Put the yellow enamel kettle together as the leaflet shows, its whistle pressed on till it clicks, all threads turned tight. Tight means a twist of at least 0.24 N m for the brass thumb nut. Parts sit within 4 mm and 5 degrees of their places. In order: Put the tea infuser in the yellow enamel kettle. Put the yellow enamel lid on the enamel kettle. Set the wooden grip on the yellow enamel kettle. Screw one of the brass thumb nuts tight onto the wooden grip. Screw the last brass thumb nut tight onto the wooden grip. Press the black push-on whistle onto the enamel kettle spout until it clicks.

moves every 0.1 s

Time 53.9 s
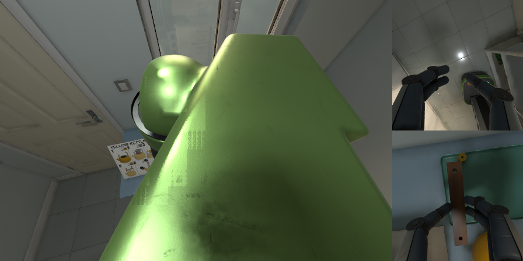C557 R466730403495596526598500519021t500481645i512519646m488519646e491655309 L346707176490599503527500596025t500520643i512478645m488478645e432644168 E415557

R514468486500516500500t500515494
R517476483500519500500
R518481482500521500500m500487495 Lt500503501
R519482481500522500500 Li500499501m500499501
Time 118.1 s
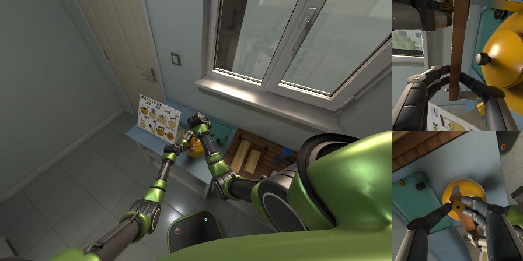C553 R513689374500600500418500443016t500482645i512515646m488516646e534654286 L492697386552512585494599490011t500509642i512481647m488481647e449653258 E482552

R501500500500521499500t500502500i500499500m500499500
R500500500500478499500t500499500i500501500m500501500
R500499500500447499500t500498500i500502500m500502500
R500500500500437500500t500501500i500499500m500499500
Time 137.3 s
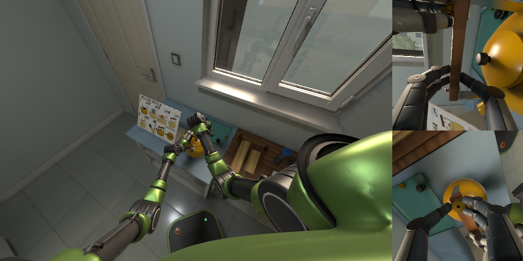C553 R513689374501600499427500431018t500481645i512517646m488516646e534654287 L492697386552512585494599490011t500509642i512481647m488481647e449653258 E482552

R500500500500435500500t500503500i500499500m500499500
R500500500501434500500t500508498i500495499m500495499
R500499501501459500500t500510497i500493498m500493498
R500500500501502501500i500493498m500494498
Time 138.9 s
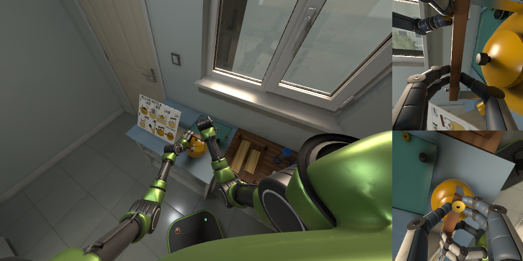C553 R513689374501600500487500401018t500482645i512517646m488516646e539657279 L492697386552512585494599490011t500509642i512481647m488481647e449653258 E482552

R500499501t500509497i500494498m500493498
Rt500507498
Ri500494498
hold
R501500499500512500500
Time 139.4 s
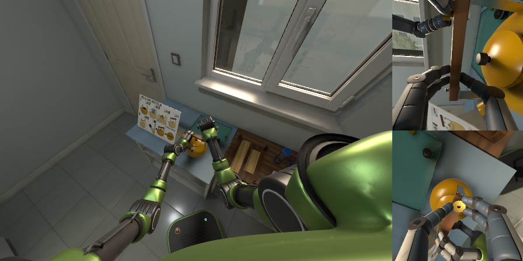C553 R513689375501600501498501400015t500484645i512516646m488516646e540657278 L492697386552512585494599490011t500509642i512481647m488481647e449653258 E482552

R501500499500534500500
R501500499500553500500
R501500500500563500500
R501500500500565500500
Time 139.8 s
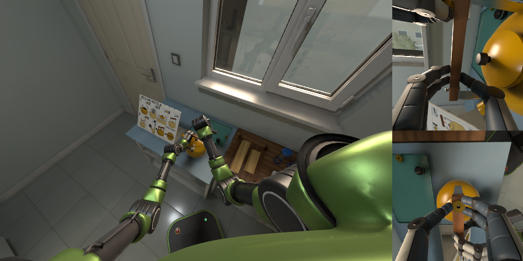C553 R513689374500600500447500415015t500483645i512515646m488515646e536655283 L492697386552512585494599490011t500509642i512481647m488481647e449653258 E482552

R501500499500566499500t500505498i500496499
R501499499500542499500t500503499i500498499m500497499
R501500500500498499500t500501500i500499500m500499500
R500500500500459500500t500498500i500501500m500501500
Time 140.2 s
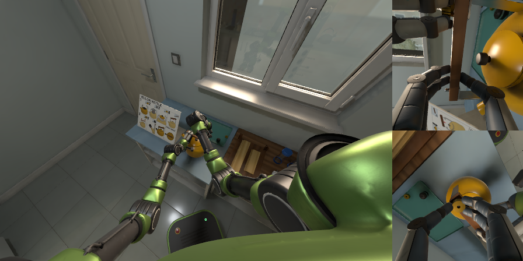C553 R514689374501600500412501452016t500483645i512516646m488516646e533653289 L492697386552512585494599490011t500509642i512481647m488481647e449653257 E482552

R500500500500440500500t500497500i500503500m500503500
R500500500500435500500t500500501i500500501m500501500
R500500501501434500500t500503499i500499500m500498499
R499499501502458500500t500506498i500496499m500494498
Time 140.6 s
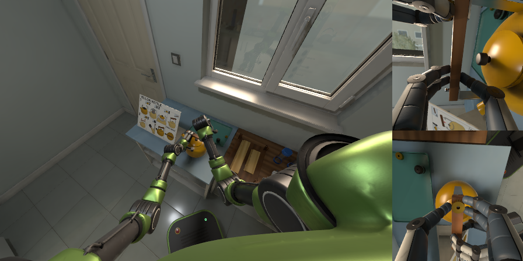C553 R514689374501600499460499408020t500481646i512518646m488518647e538656281 L492697386552512585494599490011t500509642i512481647m488481647e449653258 E482552

R500499501502501500500t500509497i500494498m500492498
R500499500501539500500
R500499500500559501500t500505499i500498500m500495499
R500499500500565500500
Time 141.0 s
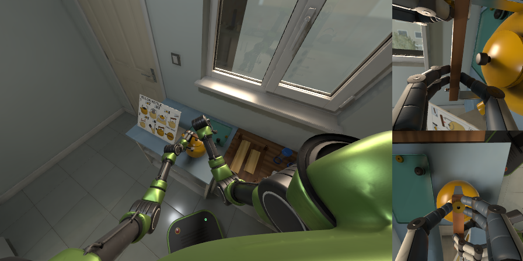C553 R514689374501600499447500415015t500483645i512515646m488516646e536655283 L492697386552512585494599490011t500509642i512481647m488481647e449653258 E482552

R501499500500566500500t500505498i500498499m500494498
R501499500501542499500t500503499i500499499m500497499
R500499501500498499500t500500499m500499500
R499499501500460499500t500498500i500501500m500501500
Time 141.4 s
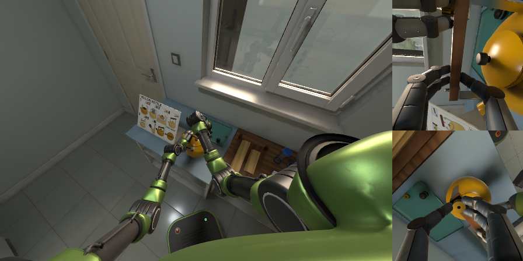C553 R514689374501600500410500456016t500483645i512516646m488517647e533653289 L492697386552512585494599490011t500509642i512481647m488481647e449653258 E482552

R499499501500440500500t500497500i500502500m500503500
R500500500500435500500t500502500i500499500m500498500
R500500500501434500500t500507498i500496499m500495498
R500500500502459500500t500509498i500494499m500492498
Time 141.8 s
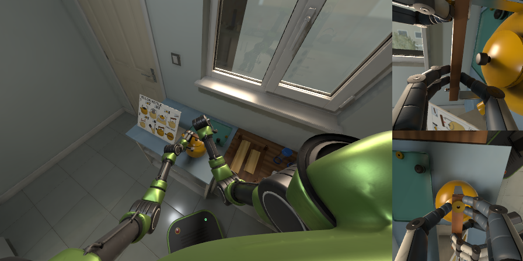C553 R513689374501600499470499405017t500482645i512517646m488516646e538656281 L492697386552512585494599490011t500509642i512481647m488481647e449653258 E482552

R500499500502502500500i500494498
R501499500500540501500t500507498
R501500500500559501500t500504499i500497499m500496499
R501500499500565500500
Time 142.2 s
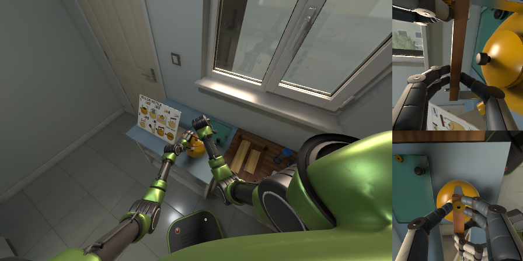C553 R514689374500600500446500416015t500483645i512515646m488516646e536655283 L492697386552512585494599490011t500509642i512481647m488481647e449653258 E482552

R501499499500566499500m500495498
R500499500500541499500t500502499i500498499m500497499
R500499500500498499500t500501500i500499500m500499500
R500499500500460500500t500499500i500501500m500501500
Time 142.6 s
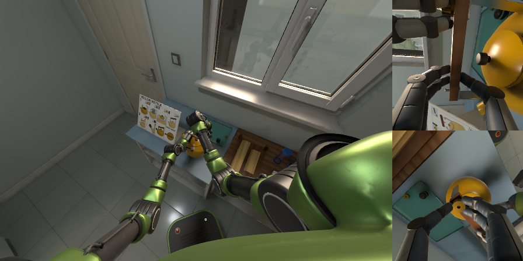C553 R514689374501600500410500456016t500483645i512516646m488516647e533653289 L492697386552512585494599490011t500509642i512481647m488481647e449653257 E482552

R500500500500441500500t500497500i500503500m500503500
R500500500500435500500t500501500i500500501m500499500
R499500500501434500500t500503499i500499500m500497499
R499499501502458500500t500507498i500495499m500494498
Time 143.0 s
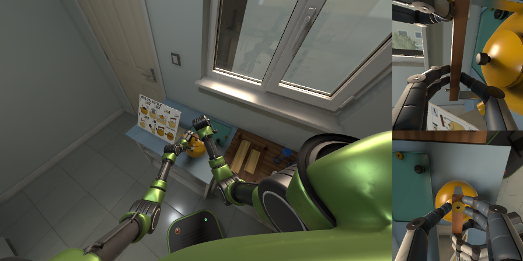C553 R514689374501600499460499408019t500481645i512517647m488517647e538656281 L492697386552512585494599490011t500509642i512481647m488481647e449653258 E482552

R500499501502502500500t500509497i500493498m500493498
R501500500501540500500
R501500500500559500500m500493498
R500499500500564500500t500504499i500499500m500495499
